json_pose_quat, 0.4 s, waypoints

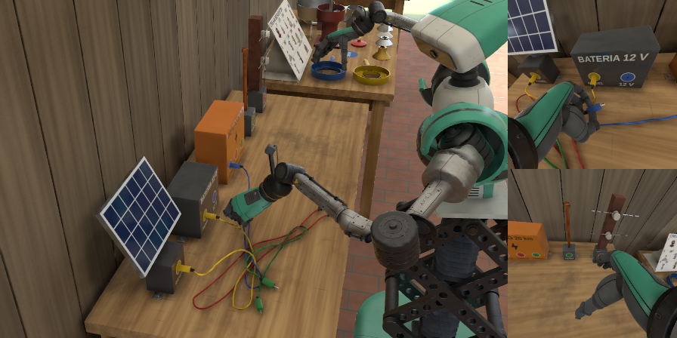R 425 -402 1083, 19 39 -90, 91 -42 1, 96, tips 15 -12 123, 21 106 124, 4 106 125, -13 107 122, -28 104 102. L 572 220 870, 15 -37 -92, -88 -48 5, 1, tips 18 -38 106, 18 -62 107, 7 -45 63, -10 -43 56, -22 -42 51. Base. Camera 271 1429 1807, 19 -83 -53, -98 -22 0
{"right": {"position": [0.425, -0.402, 1.083], "rotation": [0.117, -0.822, -0.524, -0.189], "gripper": 0.096, "thumb": [0.015, -0.012, 0.123], "index": [0.021, 0.106, 0.124], "middle": [0.004, 0.106, 0.125], "ring": [-0.013, 0.107, 0.122], "little": [-0.028, 0.104, 0.102]}, "left": {"position": [0.572, 0.220, 0.870], "rotation": [0.125, 0.845, -0.495, 0.163], "gripper": 0.001, "thumb": [0.018, -0.038, 0.106], "index": [0.018, -0.062, 0.107], "middle": [0.007, -0.045, 0.063], "ring": [-0.010, -0.043, 0.056], "little": [-0.022, -0.042, 0.051]}, "base": [0.000, 0.000, 0.000]}

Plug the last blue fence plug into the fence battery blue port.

{"right": {"position": [0.425, -0.403, 1.083]}, "left": {"position": [0.579, 0.178, 0.883], "rotation": [0.119, 0.950, -0.239, 0.163], "gripper": 0.000, "thumb": [0.019, -0.047, 0.100], "index": [0.020, -0.052, 0.103], "middle": [0.007, -0.044, 0.063]}}
